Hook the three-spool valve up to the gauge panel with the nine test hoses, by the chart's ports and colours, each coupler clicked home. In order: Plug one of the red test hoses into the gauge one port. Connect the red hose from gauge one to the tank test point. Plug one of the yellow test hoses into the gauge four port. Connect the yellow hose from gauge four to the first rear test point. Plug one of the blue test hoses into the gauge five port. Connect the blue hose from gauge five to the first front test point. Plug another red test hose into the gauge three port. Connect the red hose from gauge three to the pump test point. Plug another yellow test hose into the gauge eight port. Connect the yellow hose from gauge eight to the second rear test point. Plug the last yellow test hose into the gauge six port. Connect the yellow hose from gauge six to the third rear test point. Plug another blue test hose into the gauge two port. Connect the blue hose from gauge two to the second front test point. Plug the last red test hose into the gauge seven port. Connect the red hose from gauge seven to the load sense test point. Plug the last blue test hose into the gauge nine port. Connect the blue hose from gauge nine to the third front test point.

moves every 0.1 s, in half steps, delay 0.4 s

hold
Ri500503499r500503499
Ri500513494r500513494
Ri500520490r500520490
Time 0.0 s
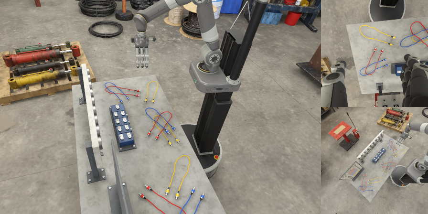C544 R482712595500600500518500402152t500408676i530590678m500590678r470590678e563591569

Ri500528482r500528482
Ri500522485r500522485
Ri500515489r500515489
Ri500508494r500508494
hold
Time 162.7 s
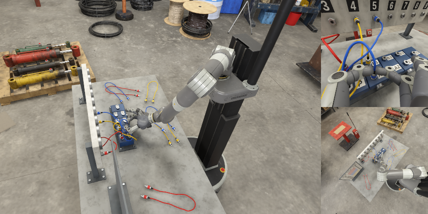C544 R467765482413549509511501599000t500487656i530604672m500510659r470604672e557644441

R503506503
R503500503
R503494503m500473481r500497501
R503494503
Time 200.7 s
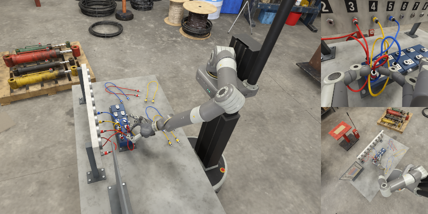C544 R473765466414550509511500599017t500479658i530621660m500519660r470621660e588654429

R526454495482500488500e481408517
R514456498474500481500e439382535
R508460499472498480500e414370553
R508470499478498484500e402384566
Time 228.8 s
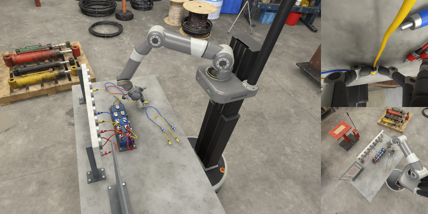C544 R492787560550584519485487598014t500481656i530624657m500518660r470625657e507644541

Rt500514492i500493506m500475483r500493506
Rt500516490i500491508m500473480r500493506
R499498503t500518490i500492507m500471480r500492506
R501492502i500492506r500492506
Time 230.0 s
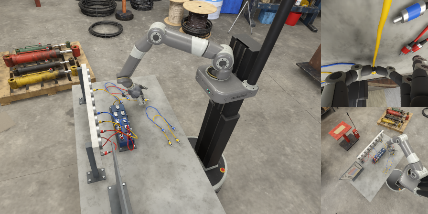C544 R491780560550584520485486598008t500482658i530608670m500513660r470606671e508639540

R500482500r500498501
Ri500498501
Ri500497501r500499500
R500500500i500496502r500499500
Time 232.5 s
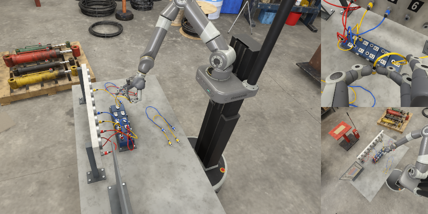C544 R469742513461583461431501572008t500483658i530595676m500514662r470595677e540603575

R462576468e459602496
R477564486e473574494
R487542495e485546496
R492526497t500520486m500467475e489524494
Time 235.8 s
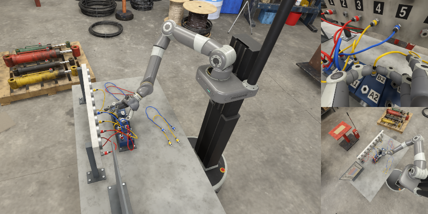C544 R453765493438550440430499571007t500483659i530595676m500514662r470595676e529655590

R500506500t500519487i500503499m500470478r500502499
R500504500t500511493i500514492m500482488r500514492
R500502500t500501497i500521488m500497496r500524486
R500500500t500498499i500521487m500503498r500522486
R493496494497502499500t500497499i500518487m500504498r500516489
R487492490t500503498i500511491m500495497r500508493
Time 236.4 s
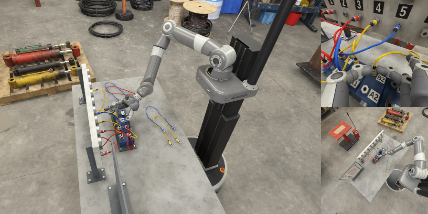C544 R453765493438550440430499571007t500483659i530596676m500514662r470596676e529655590

R491494493t500509495i500501499m500485493r500504496
R497498497t500515492i500493506m500477487r500499501
Rt500515492i500492506m500478487r500494505
Rt500511494i500492506m500484491r500492506
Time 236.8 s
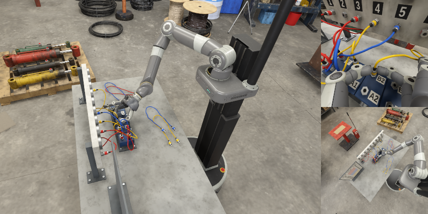C544 R452764492438550440430500572011t500482658i530620661m500516660r470618663e529655590

R501506502t500510495i500492506m500487493r500492506
R501510502t500512494i500492505m500483491
R501516502t500514492i500492505m500481488
R501520502t500515491i500493504m500478486r500498501
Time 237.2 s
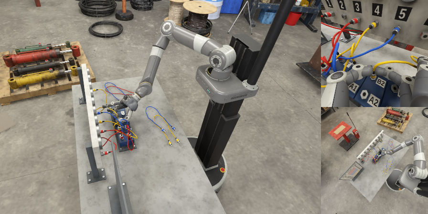C544 R451764492438550440430500572001t500485657i530615665m500509658r470616665e528655589

R503522501t500517489i500492504m500475484
R503524501t500517489i500492504m500474483
R500520500r500497502
R501520502i500494503m500475484r500495503
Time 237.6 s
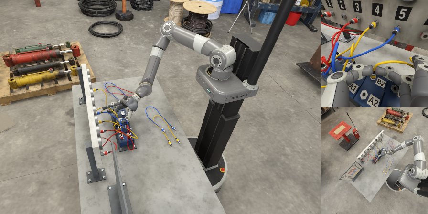C544 R451764492437549440430499572001t500486657i530606671m500510657r470609670e528656589

hold
Rr500498501
Rr500499501
hold
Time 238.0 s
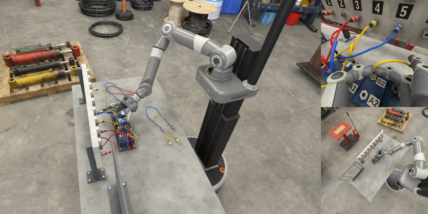C544 R451765491437549440430499572000t500486656i530599674m500509657r470607671e528657589

hold
R503514501r500504498
R503508503
R503500503
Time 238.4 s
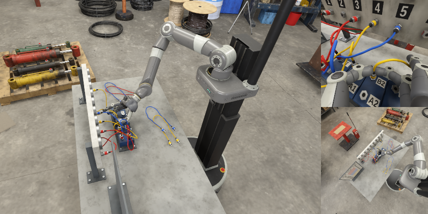C544 R451765491437549440430499572000t500486656i530596676m500509657r470604673e528657589

R503494503
hold
R501494502
hold
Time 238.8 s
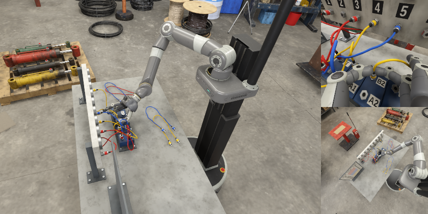C544 R451765492438550440430499572000t500486656i530596676m500509657r470606672e528656589

Rt500518489m500474483
hold
Rt500512492i500507497m500482488r500505496
Rt500501498i500517491m500497497r500514490
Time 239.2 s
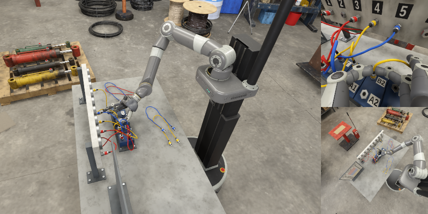C544 R451765492438550440430500572000t500486657i530596676m500509658r470606672e528656589

Rt500493500i500522486m500509501r500513491
Rt500492501i500518487m500511502r500512491
Rt500493501m500511502r500505496
Rt500496500i500509492m500506501r500508493
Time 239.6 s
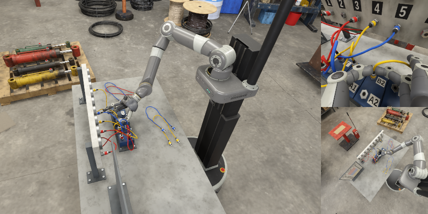C544 R451765492438550440430500572000t500486658i530599675m500509659r470607671e528656589

Rt500499500i500506495m500501500
R503498501
R514480511
R525462522498500496500e521458517
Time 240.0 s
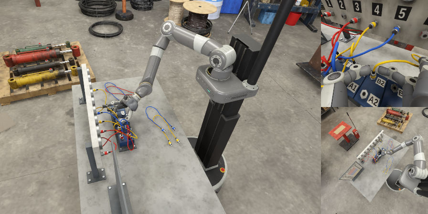C544 R451764492438550440430500572018t500478658i530619661m500520660r470619662e528655589

R525448522496500480500e523428514
R519444514495498463500
R514442507498498455500
R513438505499498452500
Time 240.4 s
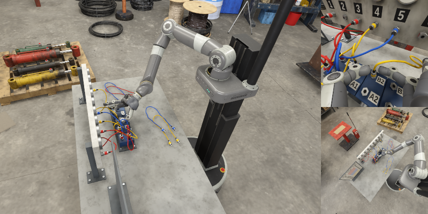C544 R453761494438550440430500572019t500478658i530625657m500520660r470625657e529653590

R516436502500500454500
R530450494500500470500e516456497
R548468481502496488500
R580484469504486498500
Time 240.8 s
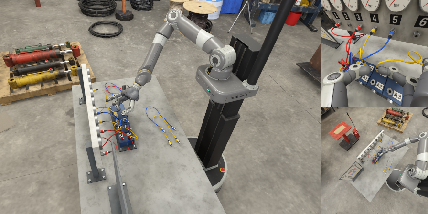C544 R458749496453563438433521572018t500478658i530625657m500520660r470625657e535639594

R604492463510472502500
R595496467525452517500
R575500472539434535500
R557500475541426543500
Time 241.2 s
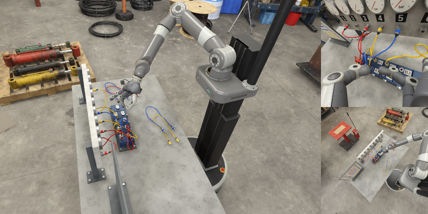C544 R467740494466571438437532571018t500478658i530625657m500520660r470625657e540628594

R547500482536426543500
R540500487533428540500
R536500489530430539500
R537502484525432537500
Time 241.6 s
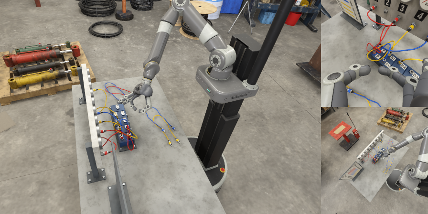C544 R486740487476579443410504544018t500478658i530625657m500520660r470625657e539613584

R537502484522432536500e500454410
R538502488521432532500e503460411
R538504488518432531500e504468420
R537504486515434530500e503478431
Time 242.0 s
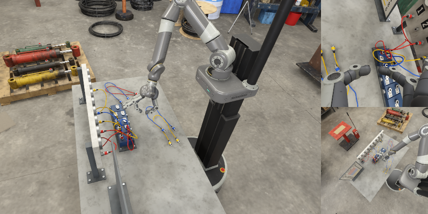C544 R495740485479584450406469488018t500478658i530625657m500520660r470625657e538598565

R538506488515434529500e503484442
R536508489513434529500e501490452
R536510489510436528500e498496460
R534510487507436527500e497498464
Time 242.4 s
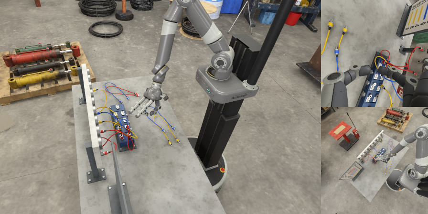C544 R504740482482586452436453439018t500478658i530625657m500520660r470625657e538589546

R534510487507436525500
R536514489506436524500
R535516489503436523500
R532518488501436523500
